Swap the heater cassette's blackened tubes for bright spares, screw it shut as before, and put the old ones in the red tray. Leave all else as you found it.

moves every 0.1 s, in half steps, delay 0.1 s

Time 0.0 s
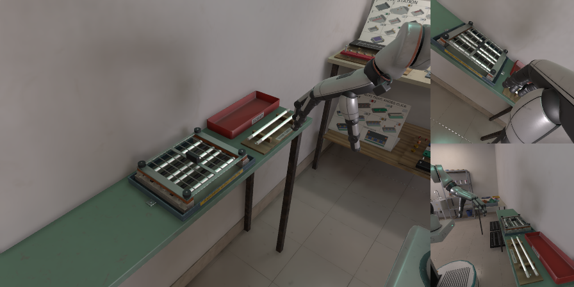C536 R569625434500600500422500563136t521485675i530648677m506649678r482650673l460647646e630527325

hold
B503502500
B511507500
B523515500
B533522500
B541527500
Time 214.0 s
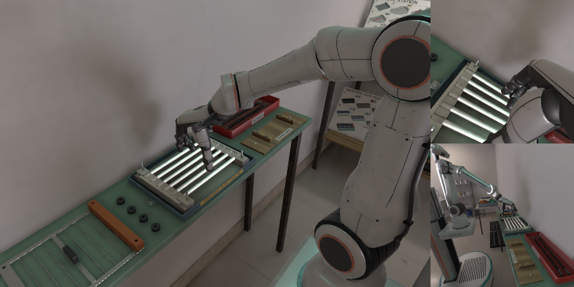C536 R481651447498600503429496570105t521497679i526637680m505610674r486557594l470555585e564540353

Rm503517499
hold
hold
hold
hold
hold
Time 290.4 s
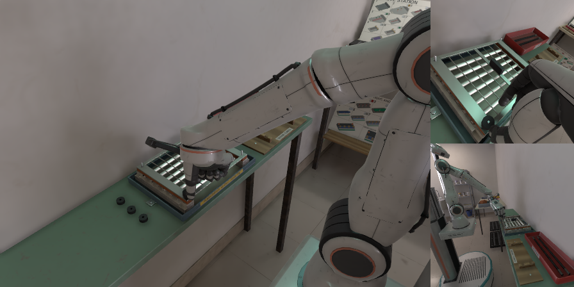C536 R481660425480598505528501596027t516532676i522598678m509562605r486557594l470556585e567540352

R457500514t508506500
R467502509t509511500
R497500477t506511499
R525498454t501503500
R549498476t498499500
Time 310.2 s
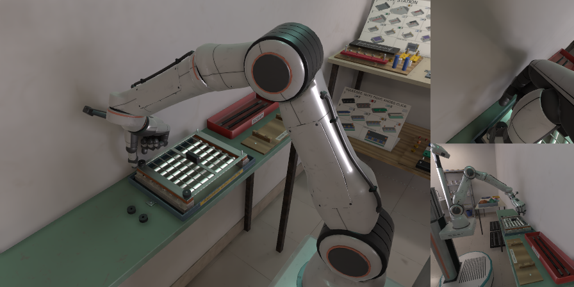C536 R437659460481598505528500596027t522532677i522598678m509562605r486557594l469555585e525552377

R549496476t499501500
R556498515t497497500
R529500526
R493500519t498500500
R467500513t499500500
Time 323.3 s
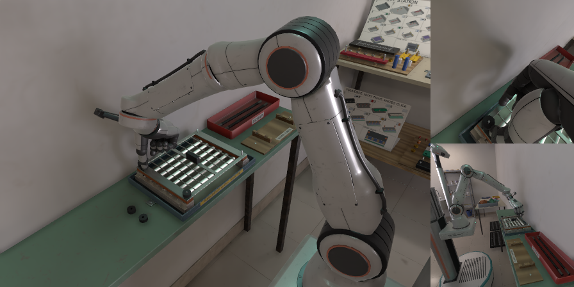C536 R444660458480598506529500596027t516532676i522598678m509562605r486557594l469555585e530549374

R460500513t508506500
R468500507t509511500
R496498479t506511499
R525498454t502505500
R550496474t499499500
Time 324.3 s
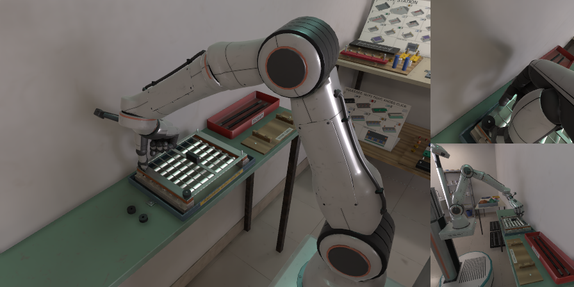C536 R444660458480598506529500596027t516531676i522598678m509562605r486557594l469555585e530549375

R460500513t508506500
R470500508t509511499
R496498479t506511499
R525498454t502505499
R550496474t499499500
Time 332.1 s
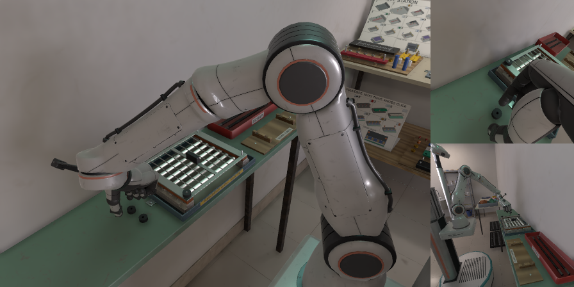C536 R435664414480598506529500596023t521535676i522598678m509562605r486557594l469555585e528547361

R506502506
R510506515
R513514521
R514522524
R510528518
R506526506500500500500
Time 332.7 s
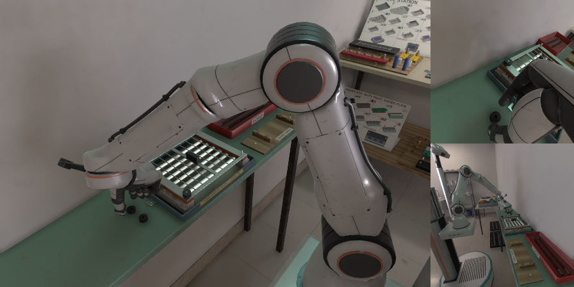C536 R437667418480598506529500596023t521535676i522598678m509562605r486557594l469555585e528548362

R504522500
R503518499
hold
R502500501
hold
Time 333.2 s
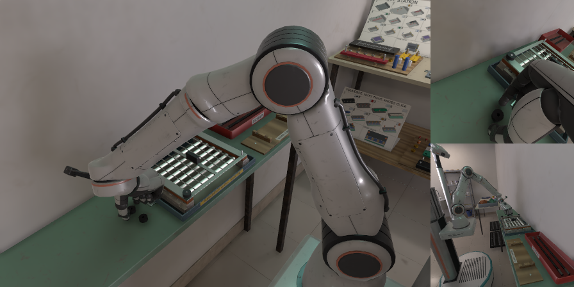C536 R437673419480598506529500596023t521535676i522598678m509562605r486557594l469555585e525549363

Rt500504500i500496500
hold
hold
Rt500503500i500496500
Ri500496500
Ri500496500
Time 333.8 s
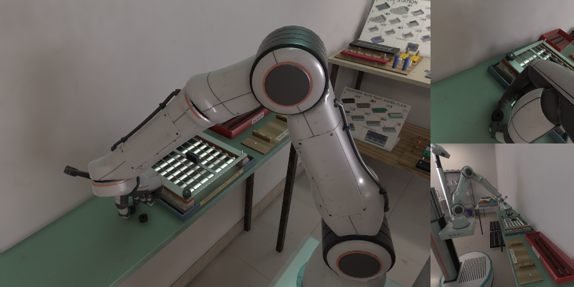C536 R437673419480598506529500596017t522540676i522594678m509562605r486557594l469555585e525549363

Rt500503500i500496500
Ri500496500
Ri500496500
Rt500503500i500495500
Ri500495500
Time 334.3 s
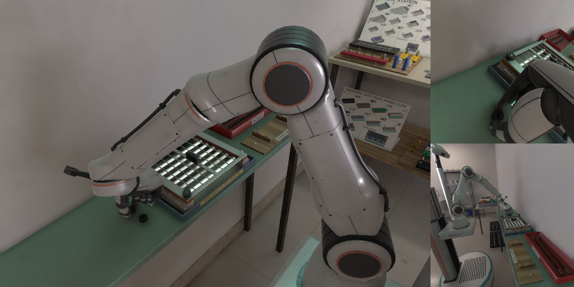C536 R437673419480598506529500596011t522543676i522588678m509562605r486557594l469555585e525549363

Rt499503500i500495500
Rt500502500i500497499
Rt500508498i501492497m500500497r500500497l501500497
Rt502513496i502488495m500499495r500500496l501501496
Rt502515496i502488496m500500495r500500496
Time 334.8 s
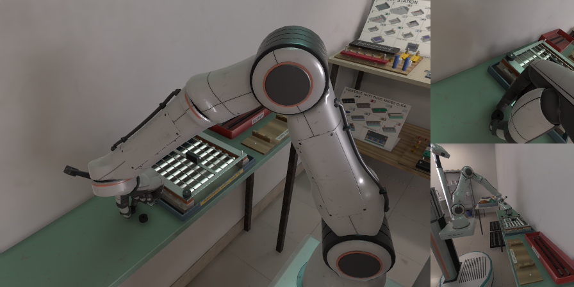C536 R437673419480598506529500596008t521544676i522584678m509562604r486557592l470556583e525549363

Rt502515496i502487496m500500495r500500496l501501496
Rm500500496r500500496
Rm500500496r500500496l501501497
Rm500500496r500501496l500501497
Rm500500496r499501496l500501497
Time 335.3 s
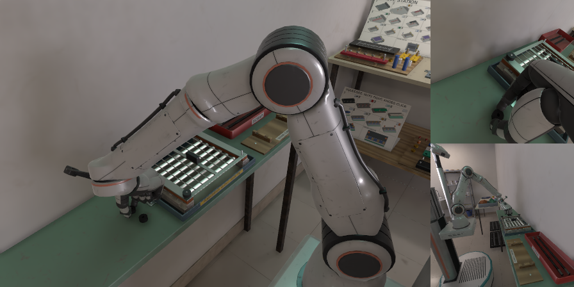C536 R437673419480598506529500596007t521545676i522584678m509562597r486557586l470557578e525549363

R503492499m500500496r499501496l500501497
R503478499m500500496r499501496l500501497
R503460502m500500496l500501497
R505442507
R511434516m500501498r500502498
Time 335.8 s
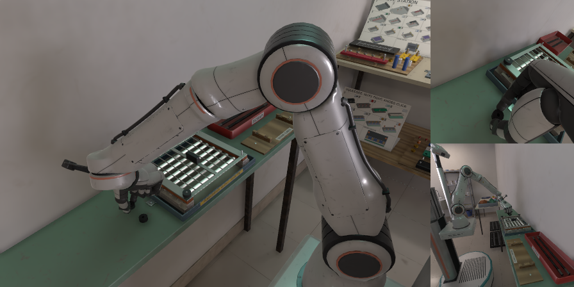C536 R437667419480598506529500596007t521545676i522584678m509563591r486558581l469559573e527548363

R516432524
R524442535
R531452546
R541466561
R550478576
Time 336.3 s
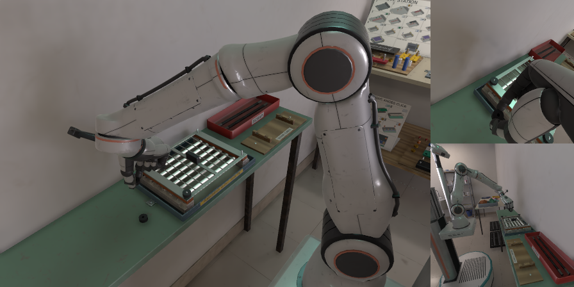C536 R443652428480598506529500596007t521545676i522584678m510564589r486560580l469559572e537544362

R558488587
R562494592
R561496594502500501500
R563498595
R563500595
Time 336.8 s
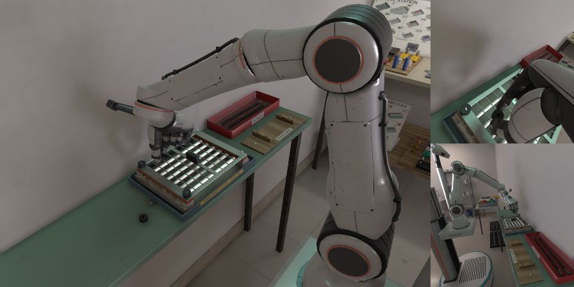C536 R458650452480598505528501596007t521545676i522584678m510564589r486560580l469559572e544543366

R562500592
R562500592
R563498595
R562498596
R561500594
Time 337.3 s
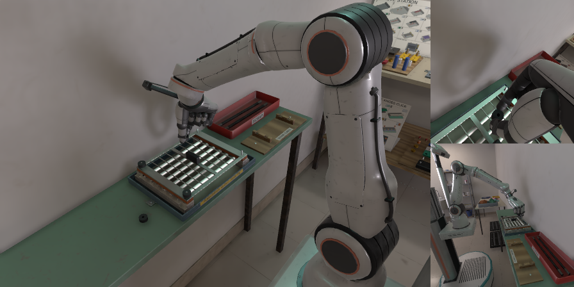C536 R474650478480598504528501596007t521545676i522584678m510564589r486560580l469559572e546544372

R558500590
R555502584
R541508564
R523518532
R508518510
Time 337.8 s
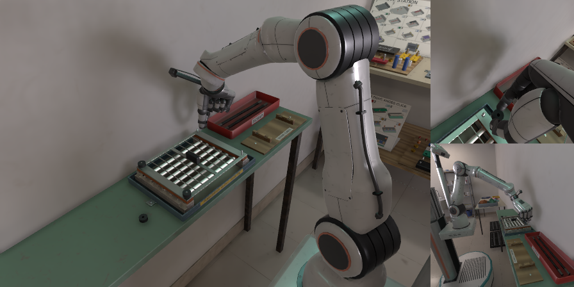C536 R488652498480598504528501596007t521545676i522584678m510564589r486560580l469559572e545546382

R502510501
hold
hold
hold
hold
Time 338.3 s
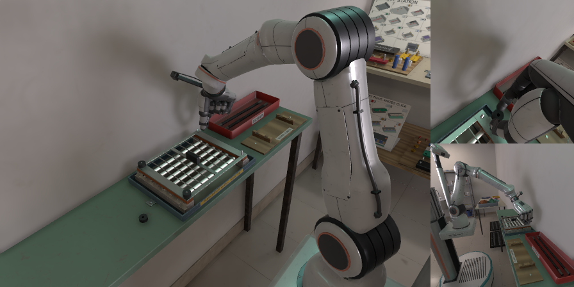C536 R488654499480598505528500596007t521545676i522584678m510564589r486560580l469559572e545547384

hold
R499498497
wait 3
R494500499t503515496r499501500
R486502501
R476502505
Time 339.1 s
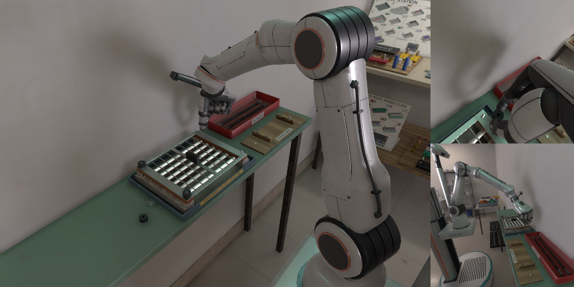C536 R487654499480598505528500596007t521545676i522584678m510564589r486560580l469559572e545547384

R471504506
R476506505
R490508501
R497504501
R499500502
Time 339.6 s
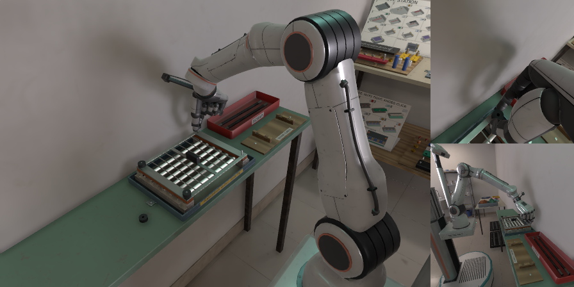C536 R482656501481598505528500596007t522545676i522584678m510564589r485561580l469559572e541549387

R500500500502500501500
R500500496
R501498494
R503498495
R504500498
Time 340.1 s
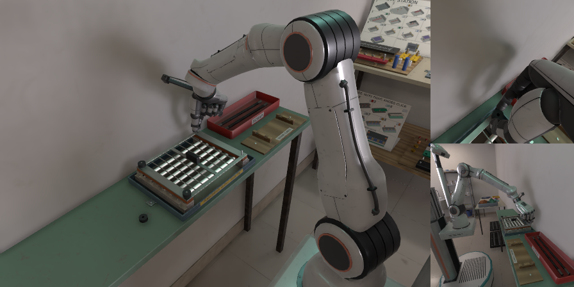C536 R481656501480598506528500596007t522545676i522584678m510564589r485561580l469559572e541549387

R505500499
R504500500
R502500501
hold
R499500497
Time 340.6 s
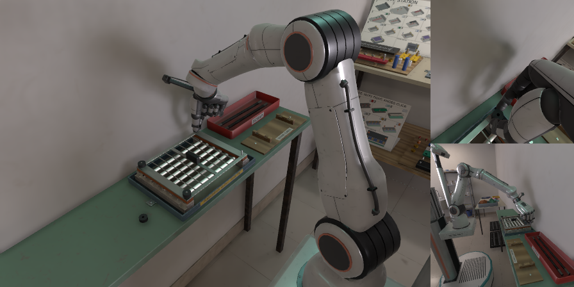C536 R482657501480598506528500596007t522545676i522584678m510564589r485561580l469559572e541549387

hold
hold
hold
R501502498
R501506498
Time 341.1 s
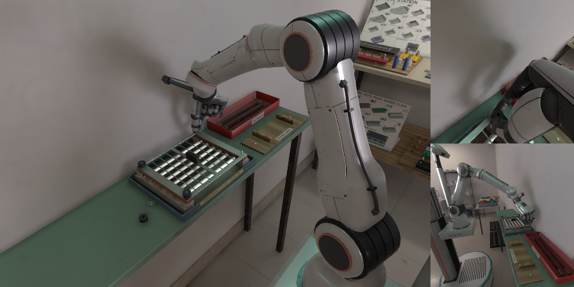C536 R481657501480598506528500596007t522545676i522584678m510564589r485561580l469559572e541549387

R501508498
R504508498t501511497i502490497
Rt500504499i500497499
Rt500499500i500501500
R501498498t500498500
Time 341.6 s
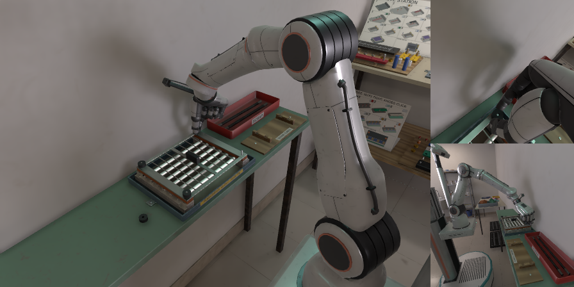C536 R481659501480598506528500596008t522545676i522586678m510564589r485561580l469559572e541550388

Rt500498500i500501500
Rt500497500i500502500
Rt500494500i499507499m500499502r500499502l500499502
Rt500491500i499512499m500500506r500498506
Rt499494500i499510500m500499506r500498505l501497507
Rm499499511r500498510l501499504
R507498500l502497505
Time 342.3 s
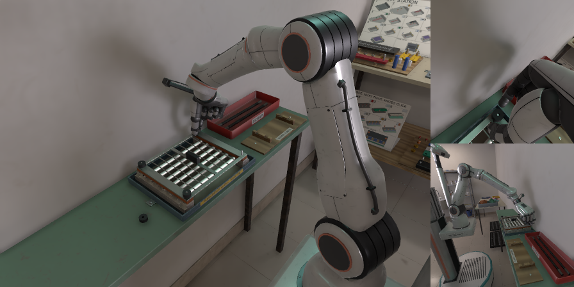C536 R481659501480598506528500596023t522535676i521597677m510563594r485559584l469558575e541550388

R528496512m499500507r500499507l501498504
R545494522i500499500l501498504
R525496521m500500503
R492498514l501500502
R466498510m500500502l500501502
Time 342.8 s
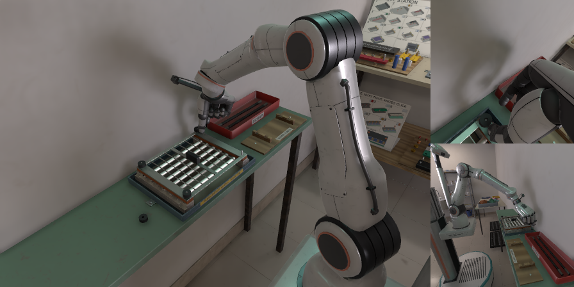C536 R487659504480598506528500596024t521535676i521599678m509562603r486557593l470554582e542550389

R456498511
R456500511t510503501
R466500506502502501500t512508500
R493498480t508510500
R525498454t503505500
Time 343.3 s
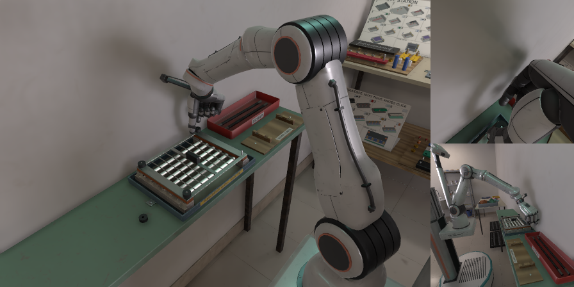C536 R478659506480598506528500596027t522532677i522599678m509561605r486557593l469555584e538553392

R548496473t498500500
R556496512t497498500
R530500524t497498500
R493500517t498499500
R466498510
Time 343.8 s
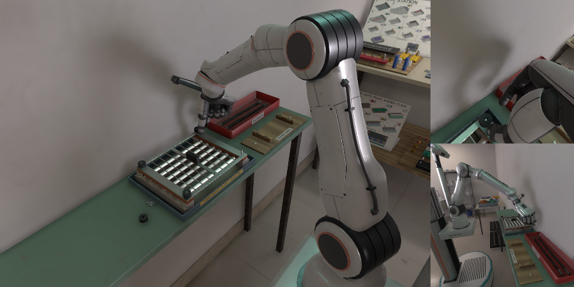C536 R487659504479598506529500596024t522534677i522599678m509561605r486557593l469555584e542550389

R456498511
R456500511t507505500
R465500508t509509499
R496498479t507510499
R526498452t502504499
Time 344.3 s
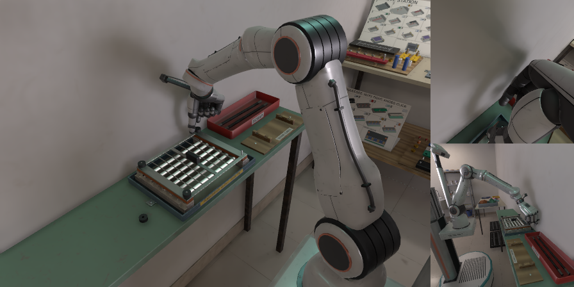C536 R478659507480598506528500596026t521533677i522599678m509561605r486557593l469555584e538553392

R548496473t499500500
R555498514t498498500
R530502524t498498500
R493500517
R466498510
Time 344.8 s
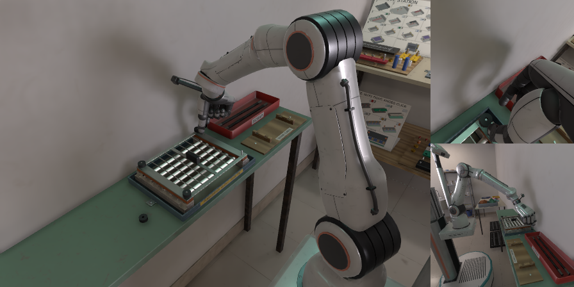C536 R487659504479598506529500596024t522535676i522599678m509561605r486557593l469555584e542550389

R456498511t503501501
R456498511t507505501
R466500506t509510500
R496498479t506511499
R525498454t502504499
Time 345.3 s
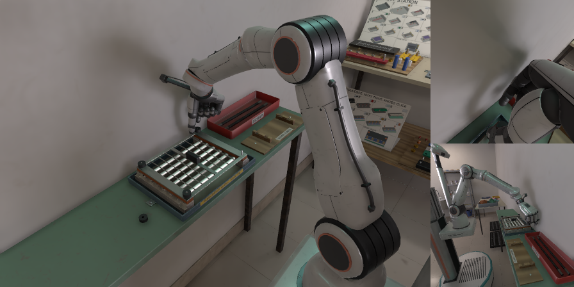C536 R478659507480598506528500596026t522533677i522599678m509561605r486557593l469555584e538553392

R548494473t499499500
R556496512t498497500
R529502526t498498500
R492500518
R466498510
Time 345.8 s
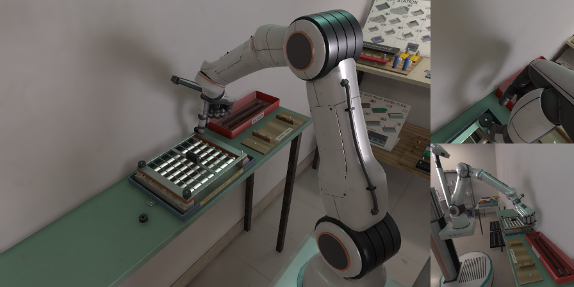C536 R487659504479598506529500596024t522534677i522599678m509561605r486557593l469555584e542550389

R456498511
R456500511t508505500
R466500506t510510500
R494498478t506511499
R525498454t502504500
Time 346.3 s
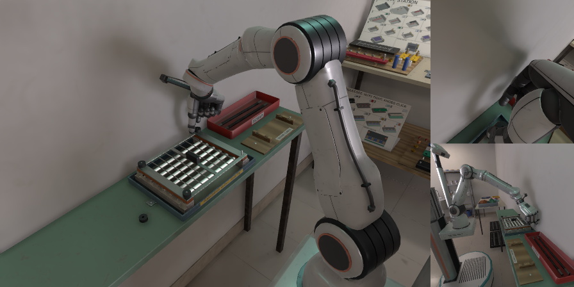C536 R478659507480598506528500596026t522533677i522599678m509561605r486557593l469555584e538553392

R550496474t498499500
R556498512
R527500525
R492500518t499499500
R466498510
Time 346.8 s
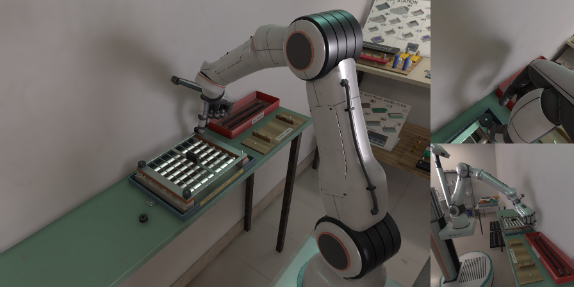C536 R487659504479598506529500596024t521535677i522599678m509561605r486557593l469555584e542550389

R456498511
R456500511t508505500
R466500506t509510499
R496498479t506511499
R521498452t501504499
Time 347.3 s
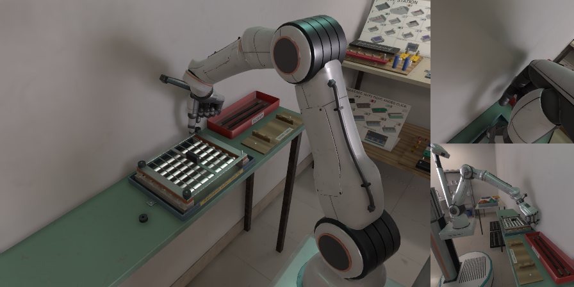C536 R478659507480598506528500596026t522533677i522599678m509561605r486557593l469555584e538553392

R521496457t499499500
Rt498497500
hold
hold
R529498514t499500500
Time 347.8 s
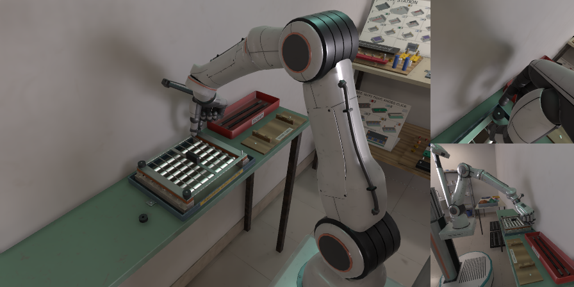C536 R481659500480598506529500596024t522535676i522599678m509561605r486557593l469555584e540550387

R552498530
R532498528
R493498517
R466498510
R456498511
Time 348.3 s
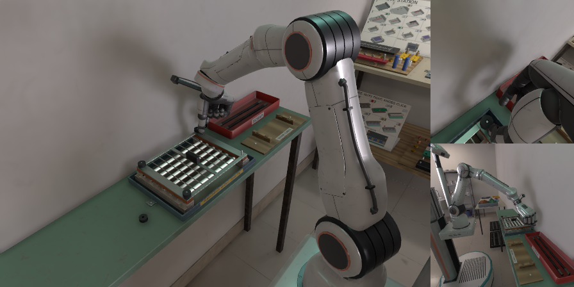C536 R486659505480598505528501596025t518534676i522599678m509561605r486557593l469555584e542550390

R456498511t509505501
R465498508t511510500
R494498478t508512499
R526498452t502504499
R550494474t498499500
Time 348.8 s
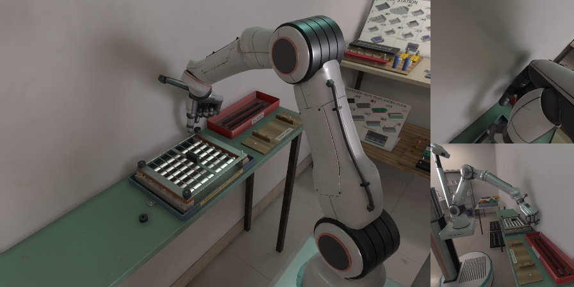C536 R478660505480598506529500596023t524536677i522599678m509561605r486557593l469555584e538552392

R556498512
R530502524t497498500
R491500516
R465498512
R455498513
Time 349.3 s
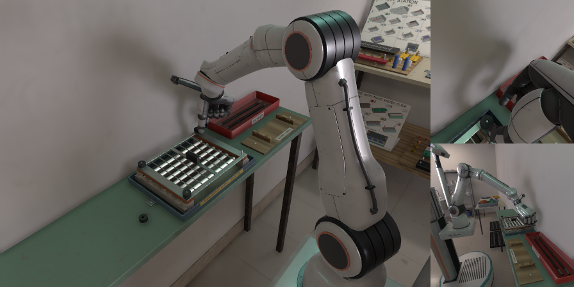C536 R486659505480598506528500596026t518533677i522599678m509561605r486557593l469555584e542550390

R458498512t508506500
R468498507t510511500
R494498478t507512499
R525498454t502505499
R550494474t499500500
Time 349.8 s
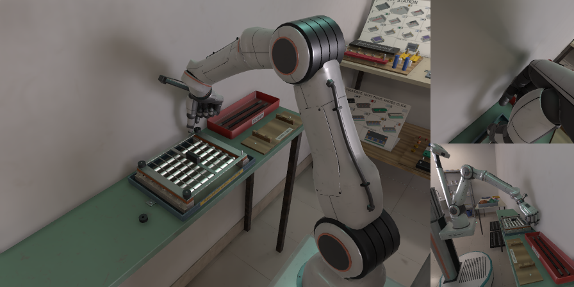C536 R478660505480598506529500596022t524536677i522599678m509561605r486557593l469555584e538552392

R556496512t497497500
R529502526
R490502517
R466498510
R456498511
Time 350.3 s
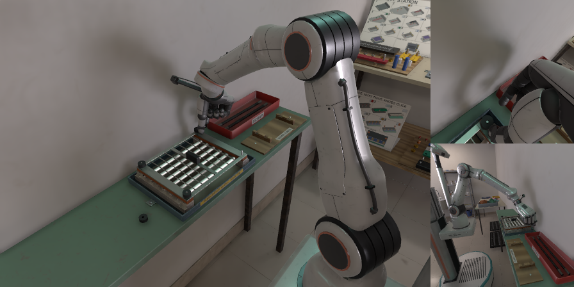C536 R486660505480598506528500596026t518533676i522599678m509561605r486557593l469555584e542550390

R456500511t509505501
R465500508t511510500
R494498478t507511499
R526498452t501504499
R550494474t498500500
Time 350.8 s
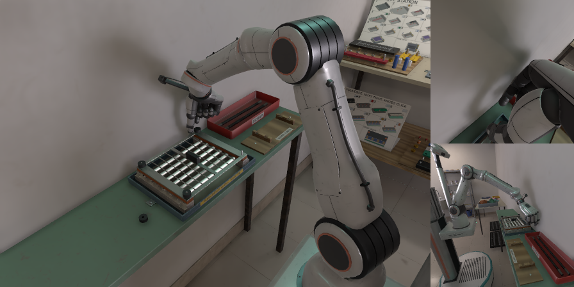C536 R478660505480598506529500596023t524536677i522599678m509561605r486557593l469555584e538552392

R556496512t497498500
R527502525
R490500517t499499500
R465498512
R456498511
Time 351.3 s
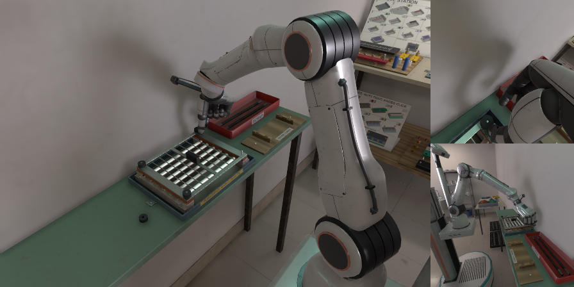C536 R486660505480598506528500596025t517533676i522599678m509561605r486557593l469555584e542550390

R456500511t509506500
R468500507t510511500
R496498479t506511499
R526498452t501504500
R548494473t498499500
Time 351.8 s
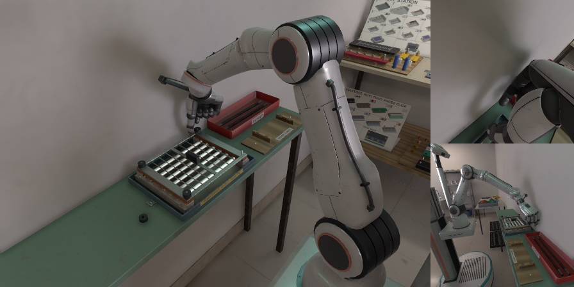C536 R478660505480598506529500596022t524536677i522599678m509561605r486557593l469555584e538552392

R556496512
R529500526t498498500
R490500517
R465500512
R456498511
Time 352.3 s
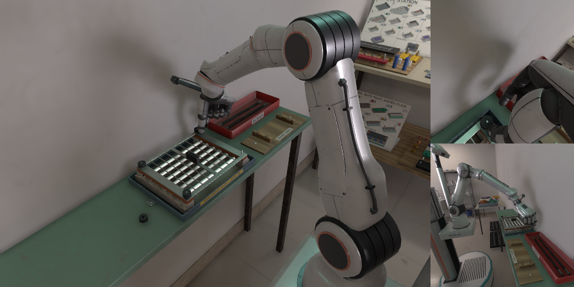C536 R486660505480598506528500596025t518533677i522599678m509561605r486557593l469555584e542550390

R456500511t509505500
R465500508t511510499
R494498478t507511499
R525496454t501504499
R548494473t498500500
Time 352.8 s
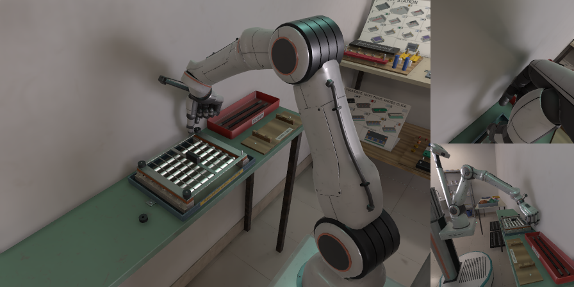C536 R478660505480598506529500596023t524536676i522599678m509561605r486557593l469555584e538552392

R556498512t497498500
R529502526
R492500518t499499500
R466498510
R456498511
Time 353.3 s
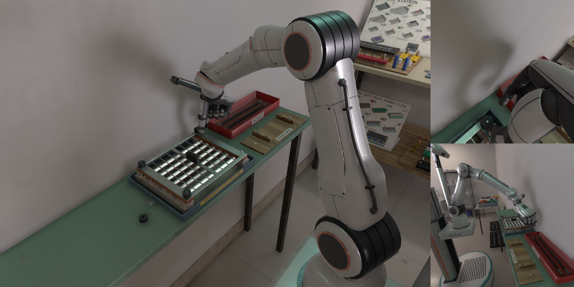C536 R486660505480598506528500596026t518533676i522599678m509561605r486557593l469555584e542550390

R456500511t508506500
R465500508t510511500
R494498478t507512499
R519496451t502504500
R521494457t498499500
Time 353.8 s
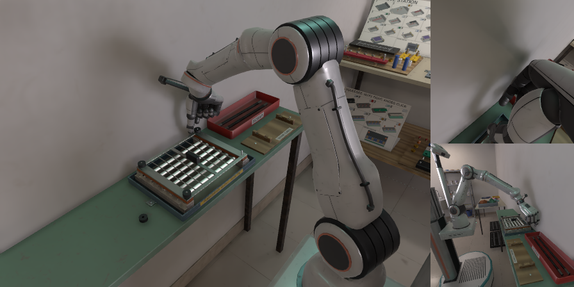C536 R478660505480598506529500596022t524536677i522599678m509561605r486557593l469555584e538552392

Rt497497500
hold
hold
R529498514
R551498528
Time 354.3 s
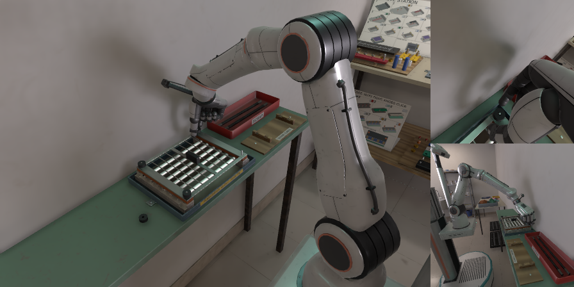C536 R481660500480598506529500596024t522535676i522599678m509561605r486557593l469555584e540550388

R533498526
R493498517
R465498512t500501500
R455498513t504503500
R458500512t508507500
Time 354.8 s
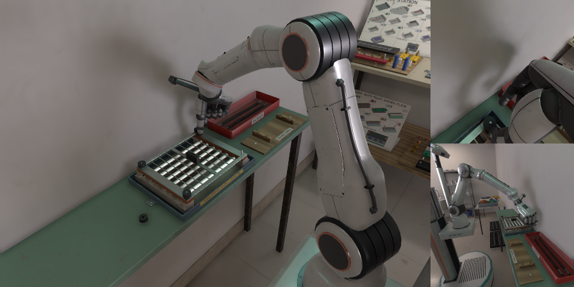C536 R484660505480598505528501596029t515529677i522599678m509561605r486557593l469555584e541551391

R468498507t510511500
R497498477t506511499
R525496454t501504500
R547494474t498499500
R556498512t497497500
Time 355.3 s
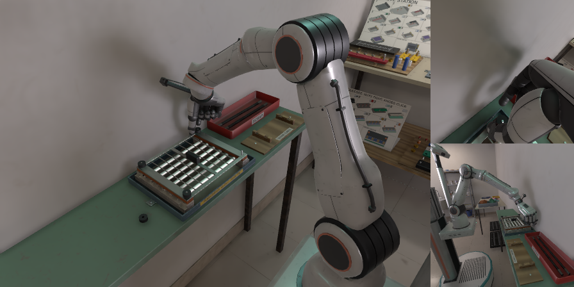C536 R480660502480598506529500596021t524538677i522599678m509561605r486557593l469555584e540551389

R530502524
R493500517
R465498512
R455498513
R455500513t509506500
